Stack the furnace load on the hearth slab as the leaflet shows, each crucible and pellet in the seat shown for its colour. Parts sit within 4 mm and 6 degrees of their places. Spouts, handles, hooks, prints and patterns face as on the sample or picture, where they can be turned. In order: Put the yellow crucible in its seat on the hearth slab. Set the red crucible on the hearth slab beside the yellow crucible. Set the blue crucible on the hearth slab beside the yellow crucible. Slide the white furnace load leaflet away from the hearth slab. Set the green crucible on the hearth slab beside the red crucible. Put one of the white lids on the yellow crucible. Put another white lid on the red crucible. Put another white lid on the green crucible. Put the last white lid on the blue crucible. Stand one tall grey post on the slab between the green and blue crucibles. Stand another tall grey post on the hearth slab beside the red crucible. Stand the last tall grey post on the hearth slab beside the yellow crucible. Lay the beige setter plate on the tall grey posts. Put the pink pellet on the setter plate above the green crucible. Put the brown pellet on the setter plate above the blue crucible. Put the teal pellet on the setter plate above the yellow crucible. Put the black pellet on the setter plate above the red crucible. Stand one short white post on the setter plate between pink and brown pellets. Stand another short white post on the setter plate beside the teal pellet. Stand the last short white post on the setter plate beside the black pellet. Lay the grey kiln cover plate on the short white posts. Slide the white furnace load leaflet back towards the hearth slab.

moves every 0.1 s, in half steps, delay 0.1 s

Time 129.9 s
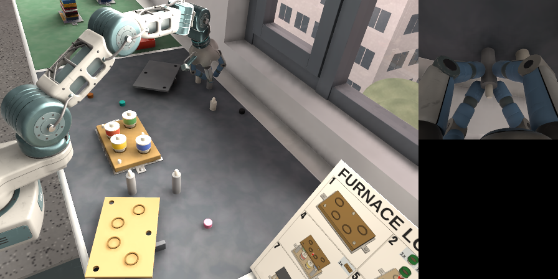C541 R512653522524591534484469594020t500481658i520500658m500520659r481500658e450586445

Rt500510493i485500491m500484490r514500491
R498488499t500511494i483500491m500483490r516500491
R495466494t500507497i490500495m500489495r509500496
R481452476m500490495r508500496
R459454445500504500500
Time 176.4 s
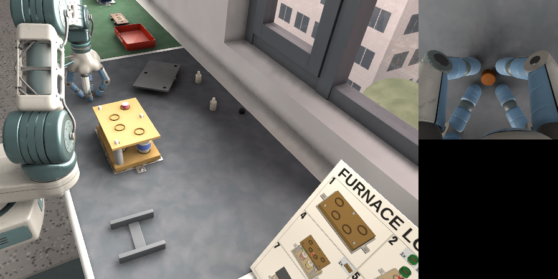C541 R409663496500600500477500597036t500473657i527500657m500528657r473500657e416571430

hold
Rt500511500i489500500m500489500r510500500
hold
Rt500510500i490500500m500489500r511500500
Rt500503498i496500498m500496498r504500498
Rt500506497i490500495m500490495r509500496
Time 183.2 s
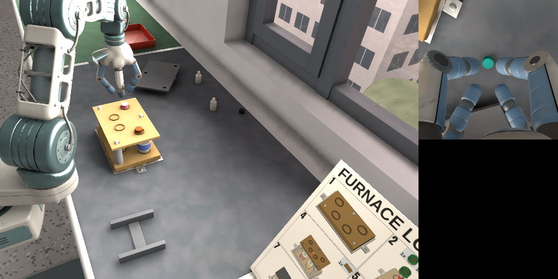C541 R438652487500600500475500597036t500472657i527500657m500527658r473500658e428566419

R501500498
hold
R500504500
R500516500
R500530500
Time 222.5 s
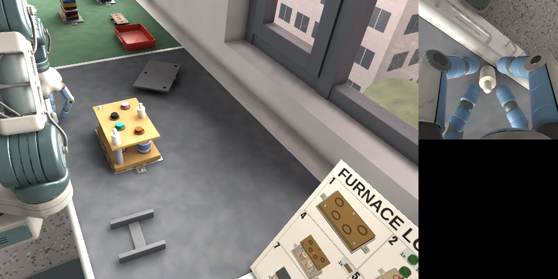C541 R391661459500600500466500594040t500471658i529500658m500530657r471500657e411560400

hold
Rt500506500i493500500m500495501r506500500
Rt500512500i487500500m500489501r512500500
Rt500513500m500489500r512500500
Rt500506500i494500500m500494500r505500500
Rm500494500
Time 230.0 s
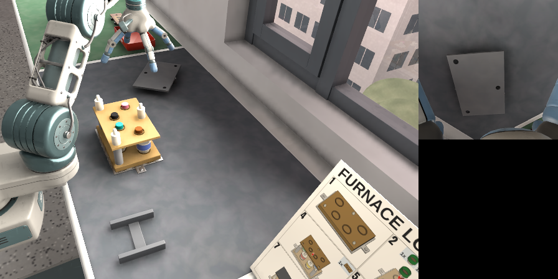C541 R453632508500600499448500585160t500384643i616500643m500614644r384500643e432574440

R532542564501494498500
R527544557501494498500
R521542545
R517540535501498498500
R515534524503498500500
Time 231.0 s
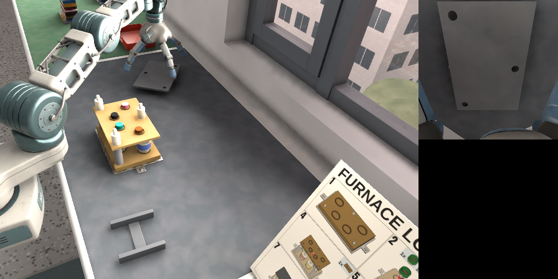C541 R463648527500600500442500581160t500384643i616500643m500614644r384500643e433594463

hold
hold
R504520505
R504540508e509526504
R503556510e518542499
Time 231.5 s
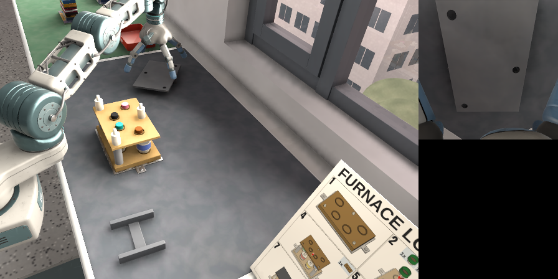C541 R463652528500600500442500581160t500384643i616500643m500614644r384500643e434597463

R504558505e521552495
R502548501e521544495
R500534500e512526494
R500518500
R500506497
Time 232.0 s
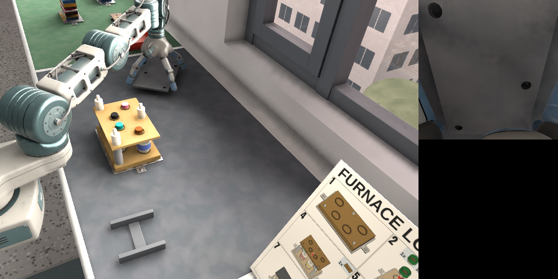C541 R463663529500600500442500581160t500384643i616500643m500614644r384500643e437607463

hold
hold
Rt500506504i494500503m500494504r506500504
Rt500512509i488500508m500488509r512500509
Rt500512508m500488509r512500508
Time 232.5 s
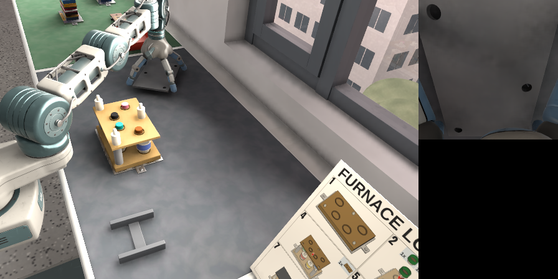C541 R463663529500600500442500581160t500389647i611500646m500610647r389500646e438607462

Ri488500508m500494504r508500505
Ri498500501m500495502
Rt500507503i492500503m500488505r511500505
Rt500512505i485500506m500481508r518500508
Rt500513506i483500508m500480509r520500509
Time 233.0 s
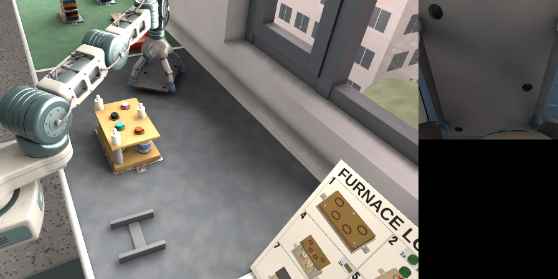C541 R463663529500600500442500581160t500396650i606500649m500605650r394500650e438607462

Ri484500507m500481508
R500500500r518500508
R502496501m500482508
R502494501
R500490500
R498486499
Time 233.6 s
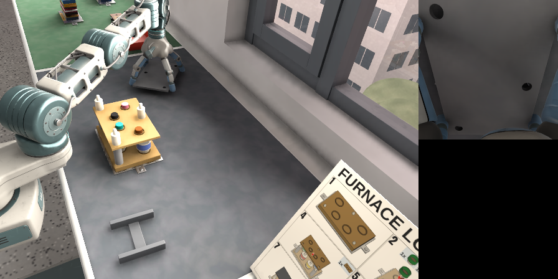C541 R464662529500600500442500581160t500396651i605500650m500605650r395500650e437606463

R498484499
hold
R501492498
hold
hold
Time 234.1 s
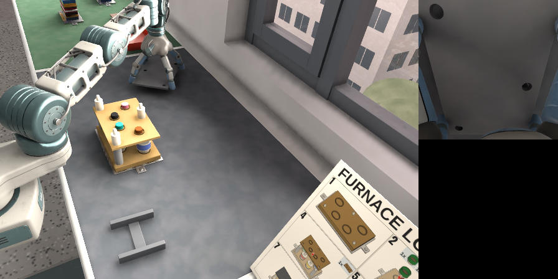C541 R464660529500600500442500581160t500396651i605500650m500605650r395500650e437604463

R498474496500502500500
R494446491500510500500t500510505i484501507r517501507
R489414474500528500500
R484398458500548500500i484501507r517501507e471394461
R479398437500564500500i484501507r516501507e461376441
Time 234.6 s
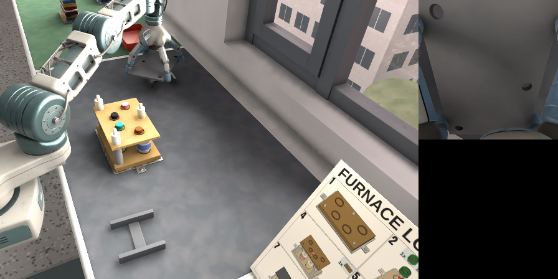C541 R462645524500600500459500591160t500396651i605500650m500605650r395500650e433588458

R473408423500574500500i484501507r516501507e463384425
R473428413500578500500i484501507r516501507
R475446412499572502500i484502507r516502507
R484468444499546502500i484502507m501481508r516502507
R494488481i483502507m501481508r516502507
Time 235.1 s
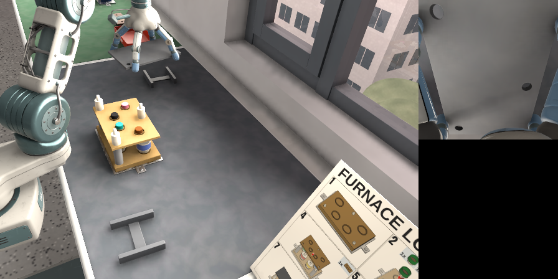C541 R456629505500600501518499598160t500396651i605500650m500605650r395500650e426566441

Ri483502507m501481508r516502507
Ri483502508m501481508r516502507
R500496497i484502507m501481508r516502507
R500496493500504500500i483502507m501481508r516502507
R504494485500512500500i483502507m501481508r516502507
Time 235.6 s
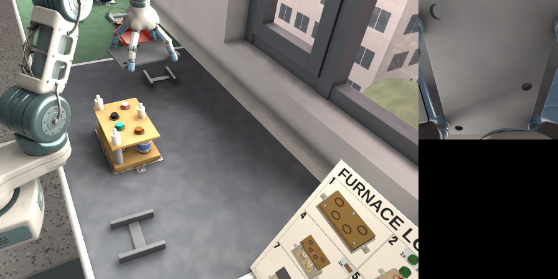C541 R455628504500600500522500598160t500396651i605500650m500605650r395500650e425564438

R505492469500524500500i483502507m501481508r516502507e506488472
R507490450500538500500i484502507m501481508r516502507e509484454
R509488434500550500500i484502507m501481508r516502507e509478437
R507488420500560500500i484502507m501481508r516502507e507476423
R505490406500568500500i483502507m501481508r516502507e507474410
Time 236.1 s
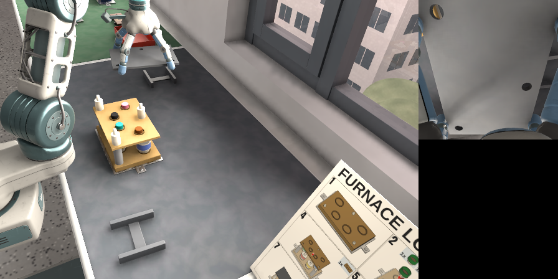C541 R457627493500600500551500586160t500396651i605500650m500605650r395500650e427561429

R503494395499574502500i483502507m501481508r516502507e502476400
R499496387499578502500i483502507m501481508r515502507e500478393
R493500382499580502500i483502507m501481508r515502507e495482386
R488504382499578502500i483502507m501480508r516502507e490486386
R485508386499574502500i483502507m501479508r516502507e485490392
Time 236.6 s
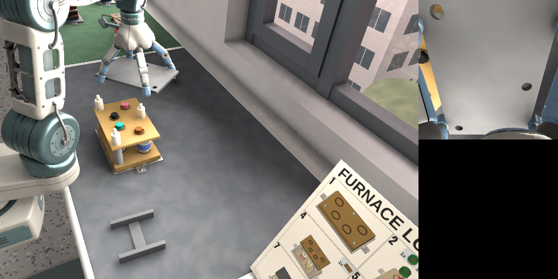C541 R457627464501600500595499531160t500396651i605500650m500605651r395500650e426554402

R483508395499566502500i483502507m501480508r516502507e484492401
R482508410499558502500i483502507m501481508r516502507e484496414
R483508425499548502500i483502507m501481508r516502507e485498429
R488508446499534502500i483502507m501481508r516502507e488500449
R492504467499520502500i483502507m501481508r516502507
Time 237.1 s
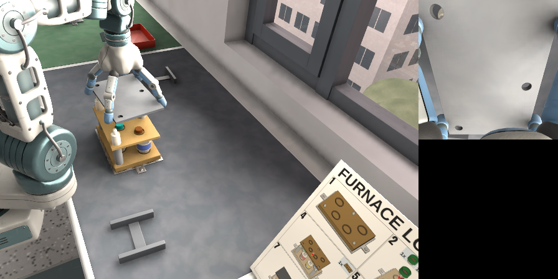C541 R452629439501600500597499477160t500396651i605500650m500604651r395500650e422553376

R496502485499510502500t500510504i483502507m501481508r516502507
Ri483502507m501481508r516502507
Ri483503507m501481508r516503507
R500496500500498500500i483503507m501481508r516503507
Ri483503507m501481508r516503507
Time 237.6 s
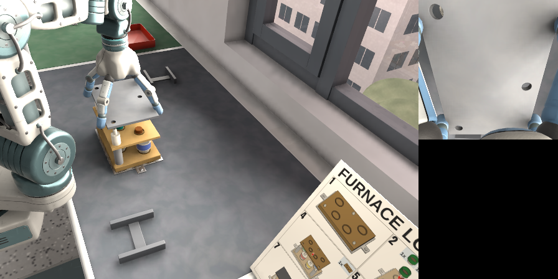C541 R452630436500600500596500471160t500396650i605500650m500604651r395500650e421553372

R500500500i483503507m501481508r516503507
R500506500i483503507m501481508r516503507
R500510500i483503507m501481508r516503507
R500510500i483503507m501481508r516503507
R500510500i483503507m501481508r516503507
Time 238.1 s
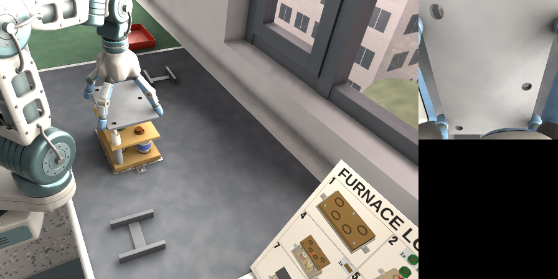C541 R452632437500600500596500471160t500396650i605500650m500604651r395500650e421553373

R498508499i483503507m501481508r516503507
R500508500i483503507m501481508r515503507
R500508500i483503507m501481508r515503507
R500510500i483503508m501481508r515503507
R498510499i483503508m501481508r516503507
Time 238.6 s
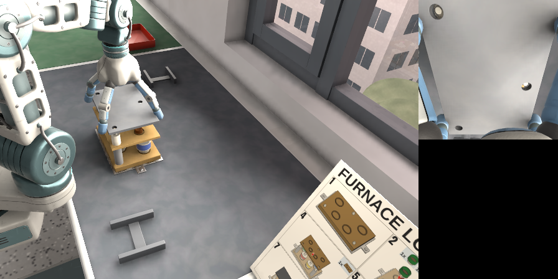C541 R452635437500600500596500471160t500396650i605500650m500604651r395500650e421553373

R497510500i483503508m501481508r516503507
R499508502i483503507m501481508r516503507
R500508500i483503507m501481508r516503507
R500506500502500501500i483503507m501481508r516503507
Ri483503507m501481508r516503507
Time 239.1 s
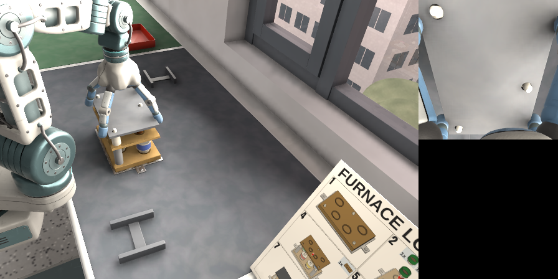C541 R451638437500600500596500471160t500396650i605500650m500604651r395500650e422553374

Ri483503507m501481508r516503507
Ri483503507m501481508r516503507
Rt500509505i484503507m501482508r515503507
R500502500t500504502i493501503m500492504r507501503
Rt500500499i501500500m500500499r499500500
R500500500t500498498i502500498m500502498r498500498
Rt500496497i504500497m500504497r496500497
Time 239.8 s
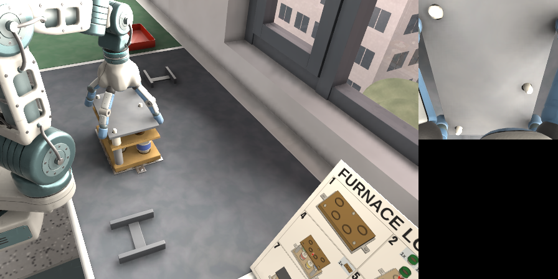C541 R451638437500600500596500471160t500395649i607500649m500606650r393500649e422553374

Rt500493495i506500495m500507495r493500494
Rt500492495i507500495m500508495r493500495
Rt500495497i504500497m500505496r496500497
Ri502500499m500502498
R500490500
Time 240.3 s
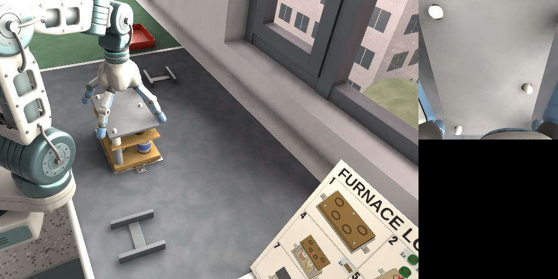C541 R451638437500600501596501471160t500386644i612500645m500613644r386500644e422553374

R500474500
R500454500m500502499
R500442500
R500452500
R500478500
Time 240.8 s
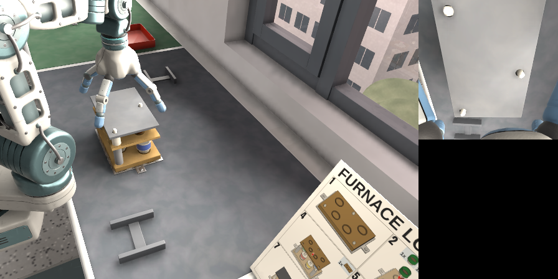C541 R451627437500600501596501471160t500386644i614500644m500613644r386500644e420553372

hold
hold
R513492482t500508506i492500506m500492506r508500506
R529486461t500513509i487500509m500487509r513500509
R549486434
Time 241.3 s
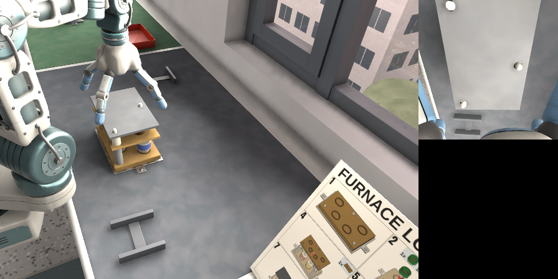C541 R453626434499600500596501471160t500390647i610500647m500610647r390500647e420553371

R562490414t500512508i487500508m500488508r512500508
R568494401t500511505i489500506m500489506r511500506
R570496395498500499500t500512504i489500505m500489505r511500505
R569498394492498497500t500511501i490500502m500488502r512500502
R566500397485494494500t500513501i486500501m500487501r513500501
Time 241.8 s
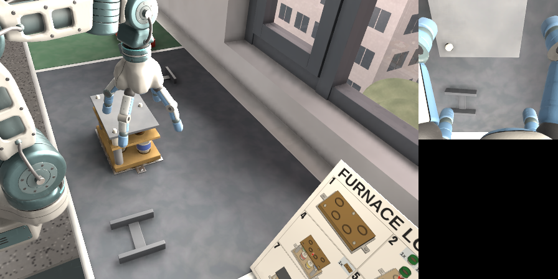C541 R472624407500600499596500472160t500412657i591500657m500591658r409500658e417553361

R561502408477490491500t500512500i488500500m500488500r512500500
R555502416474486488500t500512500i489500500m500489500r511500500
R555504419468484486500t500511500i489500500m500489500r511500500
R564504413459482482500t500511500i489500500m500489500r511500500
R570508412451478481500t500512500i489500500m500489500r511500500
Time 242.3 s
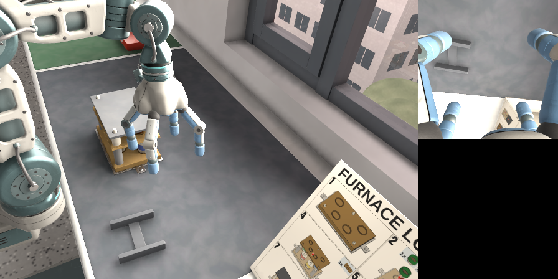C541 R487624385510598480598487484127t500429658i575500658m500575658r425500658e421553364

R565510416450476480500t500511500i489500500m500489500r511500500
R577514430450476480500t500512500i489500500m500489500r511500500
R613516452453478480500t500512500i489500500m500489500r511500500
R642522473457480481500t500512500i489500500m500489500r511500500
R642528483462482484500t500512500i488500500m500488500r512500500
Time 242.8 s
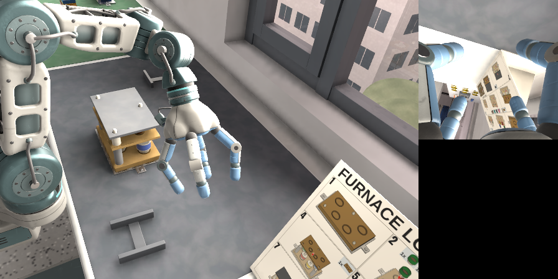C541 R515628365533577445594470515089t500449658i557500658m500557658r443500658e438557378

R624532487472486487500t500512500i488500500m500488500r512500500
R603538492486490492500t500513500i488500500m500488500r512500500
R579542494t500506500i487500500m500487500r513500500e558540516
R547540497498498496500i491500500m500491500r509500500e540534507
R523532502t500505498i494500498m500494498r506500498
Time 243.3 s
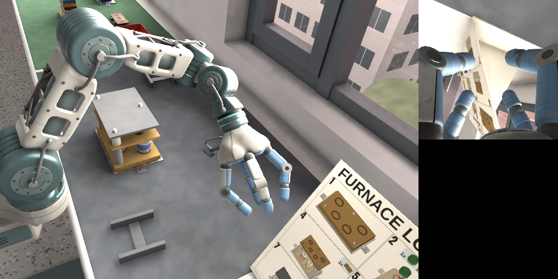C541 R539637361540567438592468525058t500463658i540500658m500540658r460500658e456568387

Rt500502500i496500500m500496500r504500500
R502504504t500504499i494500498m500494498r506500498
Rt500506498i488500497m500488497r512500497
Rt500501500i498500500m500498500r502500500
Rt500497501i502500501m500502501r498500501
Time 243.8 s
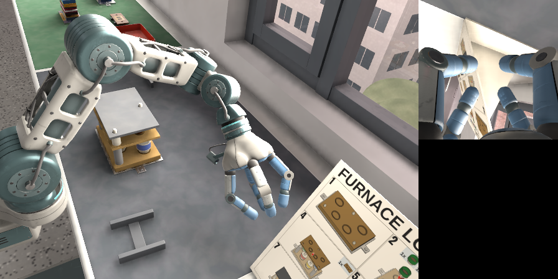C541 R540639361541567438591467525042t500470656i530500656m500530656r470500656e457569387

hold
R500500503t500498501
hold
hold
hold
R510500480t500505500i496500501m500496501r504500501
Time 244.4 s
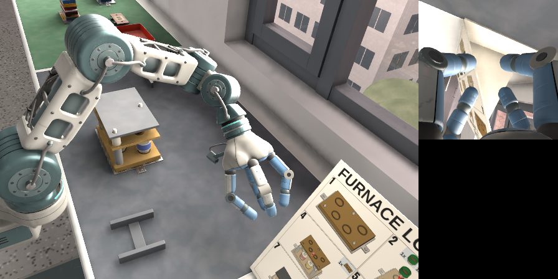C541 R540639362541567438591467525050t500466658i534500657m500534657r466500657e457569387

R521500461
R529500444i496500500m500496500r504500500
R530498443t500504498i495500498m500495498r505500498
R527498450t500501500i499500500m500499500r501500500
R521500461t500499500
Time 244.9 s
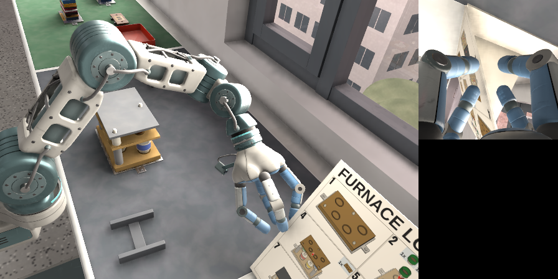C541 R547639350541567438591467525038t500472657i529500657m500529657r471500657e461570381

R512500477
Rt500499500
hold
hold
R500500500t500504500i494500500m500494500r506500500
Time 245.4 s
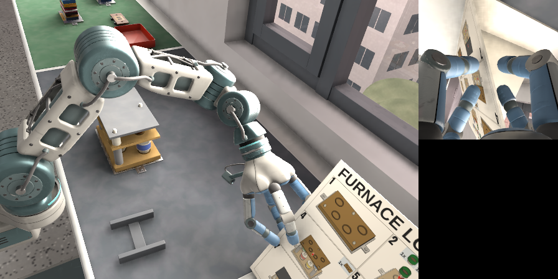C541 R549639346541567438591467525041t500470657i530500658m500530658r470500658e462571379

hold
Rt500504500i494500500m500494500r506500500
Rt500505500i494500500m500494500r506500500
Ri494500500m500494500r506500500
Rt500505500i494500500m500494500r506500500
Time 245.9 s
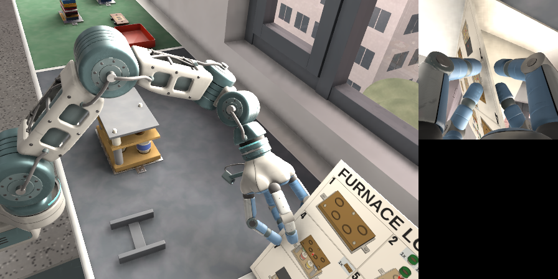C541 R549639346541567438591467525029t500475657i523500658m500523658r477500658e462571379

Rt500505500i494500500m500494500r506500500
Rt500505500i494500500m500494500r506500500
Rt500505500i494500500m500494500r506500500
Rt500505500i494500499m500494499r501500499
Rt500505500i499500499m500499499
